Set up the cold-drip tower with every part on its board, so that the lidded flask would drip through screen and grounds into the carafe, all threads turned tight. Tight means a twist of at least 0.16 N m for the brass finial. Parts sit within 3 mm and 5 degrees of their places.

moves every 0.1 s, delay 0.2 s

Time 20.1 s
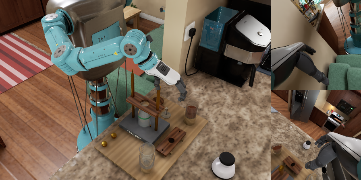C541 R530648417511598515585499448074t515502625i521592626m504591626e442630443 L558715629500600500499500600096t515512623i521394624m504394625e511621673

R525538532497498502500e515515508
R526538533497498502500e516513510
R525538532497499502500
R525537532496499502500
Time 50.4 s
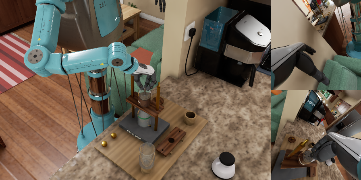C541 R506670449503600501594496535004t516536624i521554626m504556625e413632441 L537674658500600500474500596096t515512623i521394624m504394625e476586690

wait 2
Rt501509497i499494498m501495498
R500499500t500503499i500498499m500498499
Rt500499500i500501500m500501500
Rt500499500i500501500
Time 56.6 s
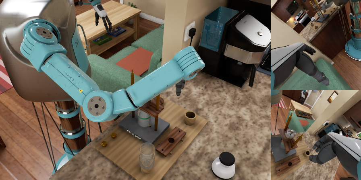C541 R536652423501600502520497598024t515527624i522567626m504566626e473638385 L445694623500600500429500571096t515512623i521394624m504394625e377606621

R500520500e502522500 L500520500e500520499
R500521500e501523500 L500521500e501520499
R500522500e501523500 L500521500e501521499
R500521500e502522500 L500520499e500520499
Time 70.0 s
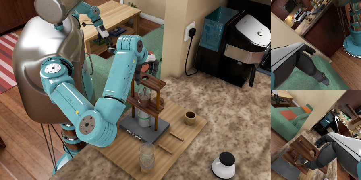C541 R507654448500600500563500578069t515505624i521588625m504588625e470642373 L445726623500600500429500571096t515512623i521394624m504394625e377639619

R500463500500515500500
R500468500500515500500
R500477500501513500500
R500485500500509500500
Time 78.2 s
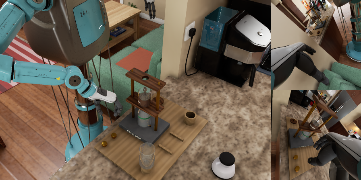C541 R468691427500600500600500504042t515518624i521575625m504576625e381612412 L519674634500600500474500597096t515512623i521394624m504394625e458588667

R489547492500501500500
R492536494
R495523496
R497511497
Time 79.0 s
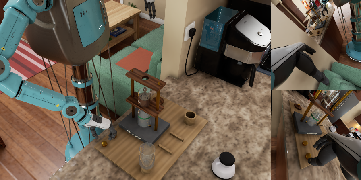C541 R462716423500600500600500502042t515518624i521575625m504576625e383623416 L519674634500600500474500597096t515512623i521394624m504394625e458588667

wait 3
R501500499
hold
R500500500
hold
R500501500
R500506499
R500513499
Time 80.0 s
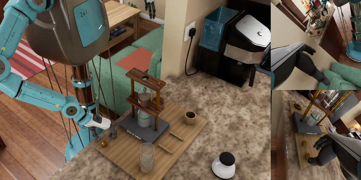C541 R462716423500600500600500502042t515518624i521575625m504576625e383623416 L519674634500600500474500597096t515512623i521394624m504394625e458588667

R500519500
R500521500
R500517500
R500512500
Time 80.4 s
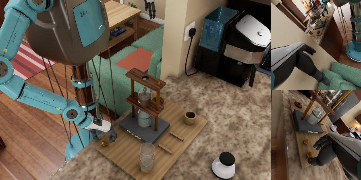C541 R462722423500600500600500502042t515518624i521575625m504576625e385627417 L519674634500600500474500597096t515512623i521394624m504394625e458588667

R500507500
hold
hold
hold
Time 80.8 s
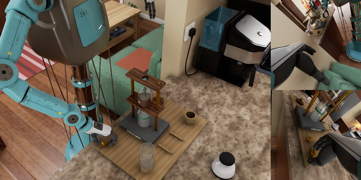C541 R462727422500600500600500502042t515518624i521575625m504576625e386629418 L519674634500600500474500597096t515512623i521394624m504394625e458588667

hold
R500501500t500506500i500495500m500495500
Rt500512500i500489500m500489500
R500501500t500512500i500488500m500488500
R500501500
Rt500504499i500497499m500499499
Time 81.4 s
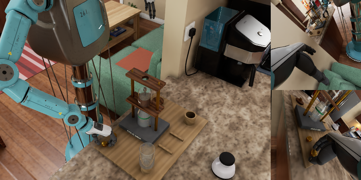C541 R462727422500600500600500502024t515527625i521566625m504567625e386629418 L519674634500600500474500597096t515512623i521394624m504394625e458588667

Rt501509497i500495498m500498499
Rt501510497i500494498
Rm500497499
R500500500m500497499
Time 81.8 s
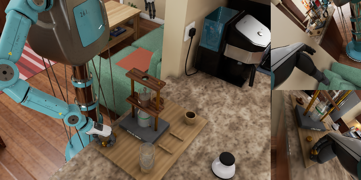C541 R462727422500600500600500502017t515532624i521563625m504564625e386630418 L519674634500600500474500597096t515512623i521394624m504394625e458588667

Rt501509498i499493499m500496499
Ri499493498
Rt501510497
Rt501511497i500492498m501496499
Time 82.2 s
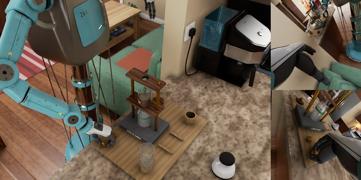C541 R462727422500600500600500502017t515531624i521563625m504564625e386630418 L519674634500600500474500597096t515512623i521394624m504394625e458588667

Rt501512497
hold
R500499500m500495498
R500491500t501513496i499492497
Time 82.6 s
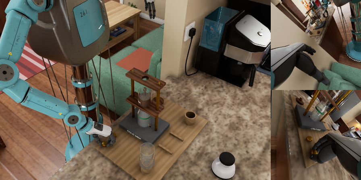C541 R462727422500600500600500502017t515531624i522562625m505563625e386630418 L519674634500600500474500597096t515512623i521394624m504394625e458588667

R500482500
R502471500500499500500
R507462501500496500500
R517455502500491500500t501514496i499491497
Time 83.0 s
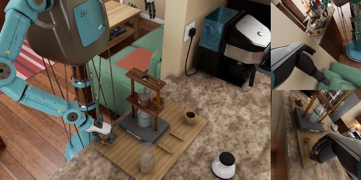C541 R463720422500600500600500502016t515532624i521562625m504563625e384625416 L519674634500600500474500597096t515512623i521394624m504394625e458588667

R524453504500486500500
R527451506500483500500
R524449509501481500500
R519448514501481500500
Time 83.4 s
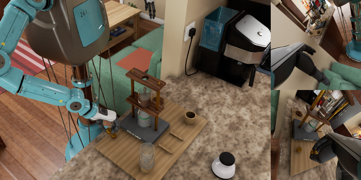C541 R471701424500600499598500520016t515532624i521562625m504563625e388614411 L519674634500600500474500597096t515512623i521394624m504394625e458588667

R514448518501480500500
R508449523500480500500
R504450527500480500500
R500451529500481501500e507488497
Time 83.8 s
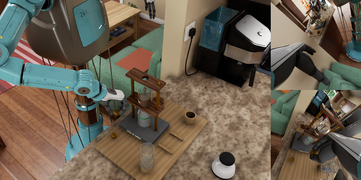C541 R478679431500600500588500547016t515532624i521562625m504563625e390608410 L519674634500600500474500597096t515512623i521394624m504394625e458588667

R498452531501481501500e508489497
R499453532501481500500e511490497
R503455532501481500500e520495498
R515461532500481500500e536500499
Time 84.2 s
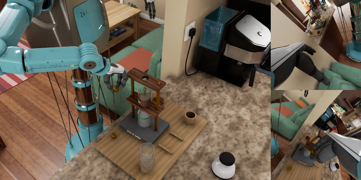C541 R477658444500600500571500570016t515532624i521562625m504563625e393604408 L519674634500600500474500597096t515512623i521394624m504394625e458588667

R528469531500483500500
R536482525500487501500
R536494517500492501500
R525506509500496500500
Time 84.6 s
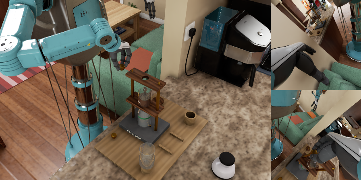C541 R487645457500600500552500585016t515532624i521562625m504563625e411605409 L519674634500600500474500597096t515512623i521394624m504394625e458588667

R511512504
R502509501
hold
R500500499
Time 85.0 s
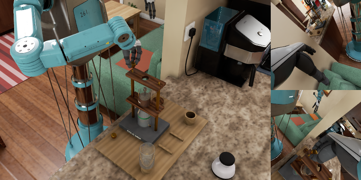C541 R494648459499600500549501587016t515532624i521562625m504563625e419607411 L519674634500600500474500597096t515512623i521394624m504394625e458588667

hold
hold
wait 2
R499501500
R499503499501500500500
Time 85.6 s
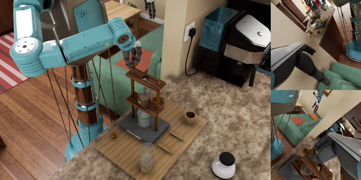C541 R494648459500600500549500587016t515532624i521562625m504563625e419607411 L519674634500600500474500597096t515512623i521394624m504394625e458588667

R499504499
R499505499m500494498
R499506500
R500506500
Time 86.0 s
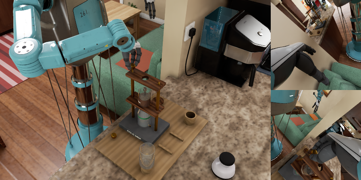C541 R493649459500600500549500587016t515532624i521562625m504563625e418608411 L519674634500600500474500597096t515512623i521394624m504394625e458588667

R501504500
R500504500
R500503500
hold
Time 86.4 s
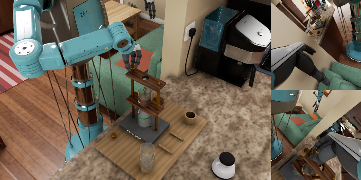C541 R493652459500600501549500587016t515532624i521562625m504563625e418609411 L519674634500600500474500597096t515512623i521394624m504394625e458588667

hold
hold
R500500500500507500500t501513496i500492497
R500501500500517500500t501512497i500492498
R499501500500531500500t501511497i500493498
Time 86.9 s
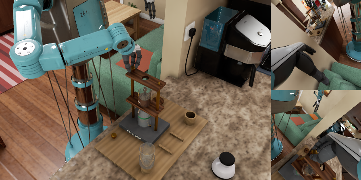C541 R493652459500600500550500587016t515532624i521562625m504563625e417609411 L519674634500600500474500597096t515512623i521394624m504394625e458588667

R499501501499542500500
R500501501500547500500
R500501501500548500500t501510497
R500501501500549500500
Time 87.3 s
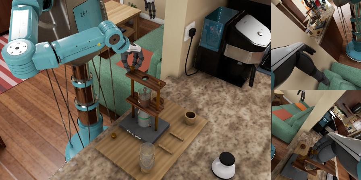C541 R493652459500600499585501553016t515532624i521562625m504563625e411608410 L519674634500600500474500597096t515512623i521394624m504394625e458588667

R500502501500549500500
R500502501500549500500
R501501501500548500500t502510497i499494498e539513515
R501501501500544500500
